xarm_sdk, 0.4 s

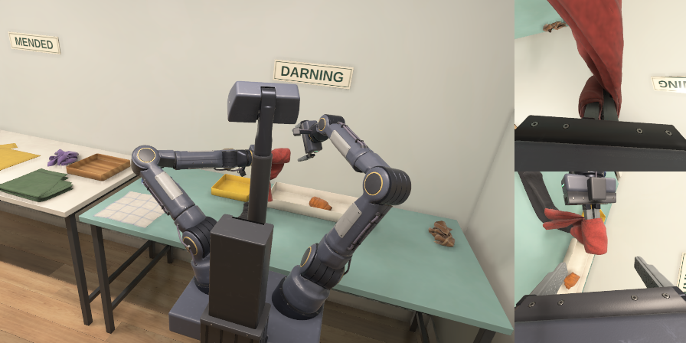R 421 -32 470, 63 52 -57, 44 36 82, 110. L 480 51 382, 63 -77 -5, 70 55 46, 4. Base. Camera -789 -181 861, 89 22 -40, 28 -96 8
right.set_servo_cartesian([421.0, -32.3, 469.7, 125.0, -0.2, 129.6])
right.set_gripper_position(850)
left.set_servo_cartesian([479.9, 50.8, 382.0, 96.0, 62.5, 44.8])
left.set_gripper_position(31)
base.move(0.0, 0.0, 0.0)

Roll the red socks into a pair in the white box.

right.set_servo_cartesian([421.1, -32.0, 469.7, 125.0, -0.2, 129.6])
left.set_servo_cartesian([479.2, 49.4, 378.9, 93.7, 21.2, 40.8])
left.set_gripper_position(30)
base.move(0.1, 0.0, 0.0)
